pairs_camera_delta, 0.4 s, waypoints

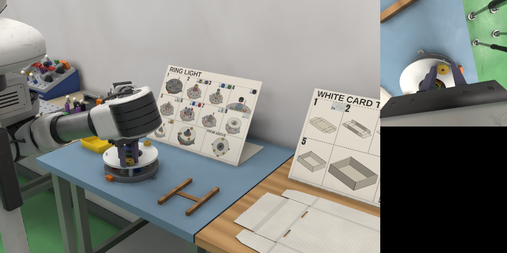R -191 108 1294, 2 92 38, -73 27 -63, 35. Base. Camera 668, -2 -92 -38

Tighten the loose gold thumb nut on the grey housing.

position x=+0 y=+0 z=+0 rotation rx=-0.8 ry=-46.6 rz=-19.3 | base forward=+0 left=+0 turn_left=+0.0
